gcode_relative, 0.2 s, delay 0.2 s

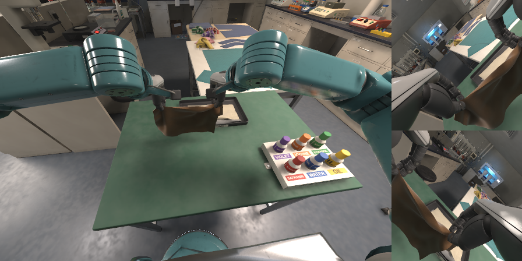R 523 -126 990, 13 0 -99, 99 10 13, 0, tips 15 39 123, 21 54 125, 4 55 124. L 524 54 994, 14 0 -99, -98 11 -14, 0, tips 16 -42 123, 21 -56 125, 4 -53 124. Base. Head -8 50. Camera 184 -11 1264, 64 -9 -77, -14 -99 0

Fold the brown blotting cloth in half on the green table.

T1 G91 G1 X0.0 Y0.0 Z0.0 A0.0 B0.0 C0.0 S0.0
T2 G91 G1 X0.0 Y0.0 Z0.0 A0.0 B0.0 C0.0 S0.3
